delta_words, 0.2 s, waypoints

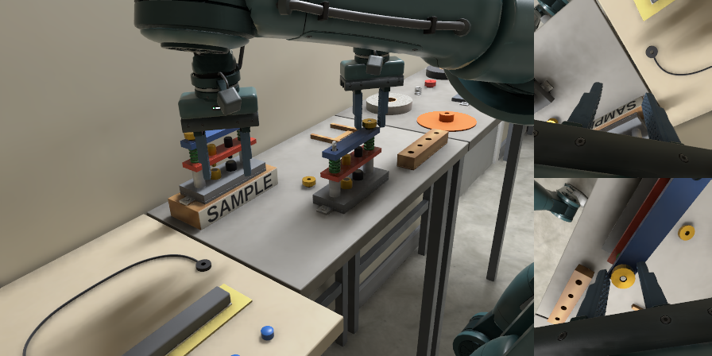R 181 327 866, 0 100 0, -100 0 -8, 36. L -85 304 645, 0 100 0, -100 0 -6, 51. Base. Camera 456, -3 45 89, 100 7 0

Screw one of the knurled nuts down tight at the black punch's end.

R right 0 ccw 27 L right 0 B500500500
